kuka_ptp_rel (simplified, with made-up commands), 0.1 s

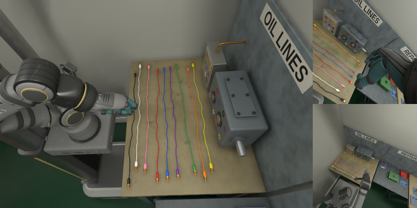R joints -44 -54 -37 109 -31 77 8, 311 -108 388, 0 11 -99, 100 0 0, 25, tips 13 10 92, 14 59 92, 5 37 62. Torso joints 570. Base. Camera 430 -354 810, -5 54 -84, 100 -1 -7

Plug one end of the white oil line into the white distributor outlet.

PTP_REL {A1 -0.42, A2 -0.93, A3 1.68, A4 3.84, A5 -0.02, A6 -2.08, A7 3.91}
GRIP(15.0)
SET_thumb({thumb_x 0.7, thumb_y 2.7, thumb_z 0.0})
SET_torso({t1 -0.9})
